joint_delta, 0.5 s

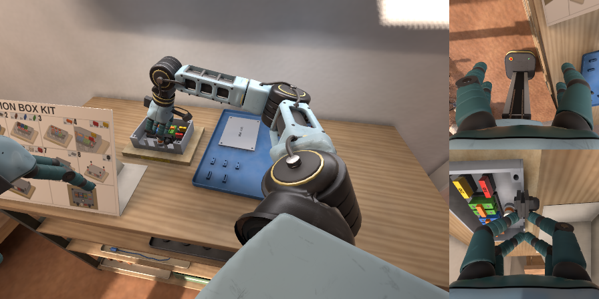R joints 56 70 -49 93 -100 79 89, 543 -392 113, 31 12 -94, -33 95 2, 10, tips 19 -14 130, 19 12 130, -19 6 128, -19 -5 128. L joints 115 6 -89 83 -66 96 -11, 409 -53 266, 0 0 -100, 0 -100 0, 112, tips 19 66 131, 19 -66 131, -19 -66 131, -19 66 131. Torso joints 690. Base. Head -59 45. Camera 96 -72 543, 36 -60 -71, -86 -51 0

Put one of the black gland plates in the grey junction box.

R488501496498497485499490t500513494i500478489m500486493r500514493 B500500500
